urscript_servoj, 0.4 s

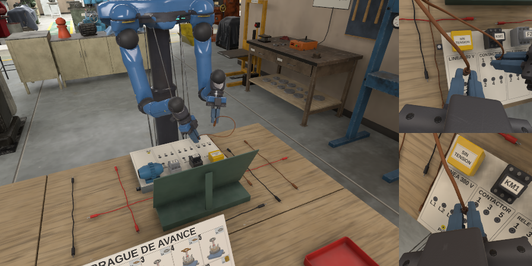R joints -16 14 103 22 -105 -17, 505 -13 152, 7 40 -91, 66 -71 -26, 11. L joints -11 7 127 11 -109 2, 491 97 226, 36 -26 -90, -29 -95 15, 11. Torso joints 786. Base. Camera 1523 -421 846, -79 33 -51, 40 92 -2
servoj([-0.2714, 0.2421, 1.7965, 0.3888, -1.8254, -0.2910]) # right
rq_move(226) # right
servoj([-0.1852, 0.1182, 2.2164, 0.1968, -1.9049, 0.0287]) # left
rq_move(226) # left
set_torso([0.786])
set_base([0.000, 0.000, 0.0000])

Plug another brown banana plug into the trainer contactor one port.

servoj([-0.3053, 0.0864, 1.8434, 0.3092, -1.5376, -0.3827]) # right
rq_move(254) # right
servoj([-0.2408, -0.1290, 2.1846, 0.1219, -1.6600, -0.0407]) # left
rq_move(255) # left
set_base([0.000, 0.000, -0.0001])
